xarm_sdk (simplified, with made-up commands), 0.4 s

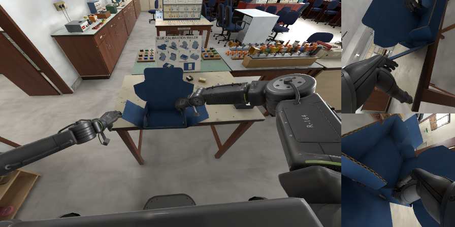R 604 -103 57, 37 -14 -92, 25 97 -5, 0, tips 15 31 104, 19 42 105, 2 42 105, -10 43 101, -25 35 89. L 506 268 85, 39 15 -91, -80 54 -25, 81, tips 13 7 104, 17 -86 105, 3 -86 105, -11 -87 102, -23 -85 87. Base. Head -4 50. Camera 127 -3 593, 64 -5 -77, -7 -100 0
right.set_servo_cartesian([603.7, -102.6, 57.1, -176.9, 23.0, 166.8])
right.set_gripper_position(0)
right.move_thumb(14.9, 31.1, 103.6)
right.move_index(18.7, 41.5, 104.8)
right.move_middle(2.5, 41.9, 105.2)
right.move_ring(-10.0, 43.1, 101.2)
right.move_little(-24.7, 34.9, 89.1)
left.set_servo_cartesian([506.4, 267.8, 84.6, -164.4, 19.2, -119.0])
left.set_gripper_position(850)
left.move_thumb(12.7, 7.3, 103.8)
left.move_index(17.5, -86.4, 104.8)
left.move_middle(3.1, -86.1, 105.3)
left.move_ring(-10.8, -86.5, 102.4)
left.move_little(-23.2, -85.4, 87.1)
base.move(0.0, 0.0, 0.0)
head.move(-4.0, 50.0)

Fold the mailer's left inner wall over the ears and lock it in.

right.set_servo_cartesian([593.6, -101.2, 37.2, -176.5, 21.3, 165.9])
right.move_thumb(14.4, 44.2, 98.7)
right.move_index(16.9, 34.8, 101.6)
right.move_middle(3.5, 37.1, 103.1)
right.move_ring(-9.9, 42.2, 100.8)
right.move_little(-23.1, 39.5, 91.6)
left.set_servo_cartesian([504.8, 190.9, 119.5, -157.3, 18.4, -117.9])
left.move_index(17.6, -87.1, 104.4)
left.move_middle(3.2, -86.2, 105.2)
left.move_ring(-10.7, -86.8, 102.6)
left.move_little(-23.5, -84.8, 87.3)
